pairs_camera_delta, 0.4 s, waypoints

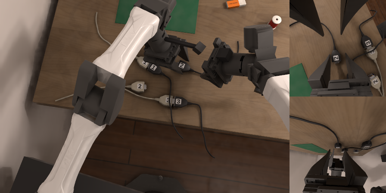R 181 -75 850, -66 -14 74, -46 85 -25, 44. L 115 -93 873, 37 45 81, -45 85 -27, 44. Camera 856, 0 -25 -97

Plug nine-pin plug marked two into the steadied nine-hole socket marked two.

R: position x=-25 y=-10 z=+3 rotation rx=+0.5 ry=+0.2 rz=+0.2 grip=-1 | L: position x=-40 y=-17 z=-27 rotation rx=+2.7 ry=+2.3 rz=-8.8
